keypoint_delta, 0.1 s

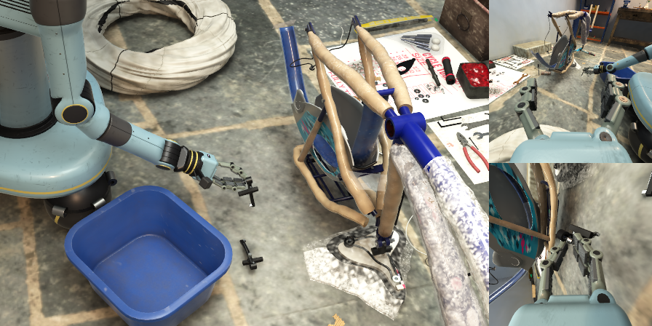R 63 1373 1313, 89 45 6, -40 84 -37, 10. L -182 1092 1875, 64 7 -76, -76 -7 -64, 104. Camera 1495, 3 70 71, 100 -5 0

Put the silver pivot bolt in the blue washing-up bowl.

R498503501498505501501497504 L500500500
